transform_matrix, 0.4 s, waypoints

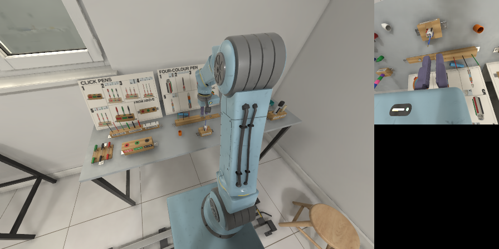R 477 -64 161, -7 -1 -100, 0 100 -1, 12. Camera 15 162 610, 65 -19 -73, -28 -96 0
matrix: -0.997 -0.004 -0.074 0.477 -0.004 1.000 -0.006 -0.064 0.074 -0.006 -0.997 0.161; gripper: 0.012

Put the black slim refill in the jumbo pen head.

matrix: -0.997 -0.005 -0.076 0.575 -0.004 1.000 -0.006 0.023 0.076 -0.006 -0.997 0.126
